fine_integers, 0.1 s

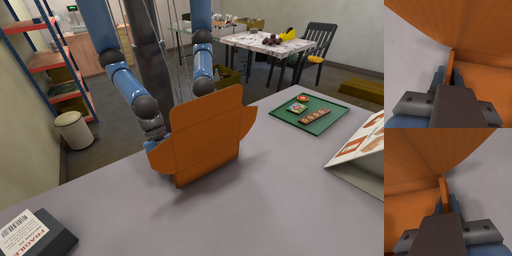R 515 -198 29, 54 -1 -84, -1 -100 0, 14. L 518 40 33, 56 12 -82, 1 -99 -14, 24. Base. Camera 891 -288 495, -71 34 -61, 49 87 -9
51512,-19794,2856,30099,-166,8850,1411,51841,4011,3317,-28767,442,-8772,2432,0,0,0

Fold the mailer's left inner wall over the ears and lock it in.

51743,-19737,1973,30046,-57,9132,1329,51984,3940,1909,-29610,-94,-8945,2411,1,9,4
